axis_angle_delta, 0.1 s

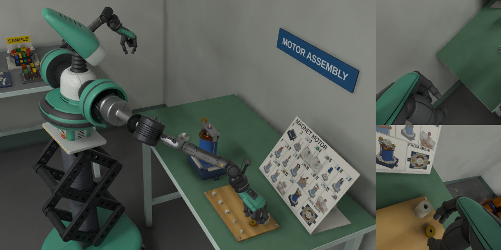R 286 -855 52, 0 -1 -100, 31 -95 1, 36, tips 15 21 125, 24 72 125, 6 72 125, -10 40 66, -21 39 59. L 410 183 338, -1 0 -100, -91 42 1, 8, tips 15 -31 124, 15 -63 126, 7 -44 74, -10 -40 66, -22 -39 59. Base. Camera -631 -1512 1161, 55 64 -54, 77 -64 3

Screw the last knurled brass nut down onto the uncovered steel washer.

right position: -0.1 -0.1 0.1; gripper: 3.6; thumb: 0.0 0.0 0.0; ring: 0.0 0.0 0.0; little: 0.1 0.0 -0.1
left position: 0.0 0.0 0.0; gripper: 0.7; thumb: 0.0 0.0 0.0; index: 0.0 0.1 -0.1; middle: 0.0 0.0 0.0; ring: 0.0 0.0 0.0; little: 0.0 0.0 -0.1
base: 0.0 0.0 0.0
